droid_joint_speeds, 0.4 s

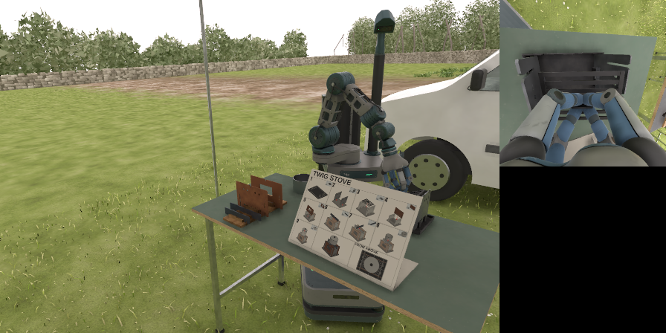R joints 52 -98 11 127 -2 21 42, 430 163 917, 23 28 -93, 97 5 25, 4, tips 0 -10 157, 11 0 156, 0 12 157, -13 0 156. Torso joints 586. Base. Camera 1747 -310 1479, -94 -12 -32, -11 99 -5

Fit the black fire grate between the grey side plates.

[-0.36, 0.30, 0.38, -0.39, 0.05, 0.56, 0.03, 1.00, 0.000, 0.000, 0.000, 0.000, 0.000, -0.003, 0.000, 0.000, 0.000, 0.000, 0.000, 0.000, 0.000, 0.000, 0.000, 0.000]
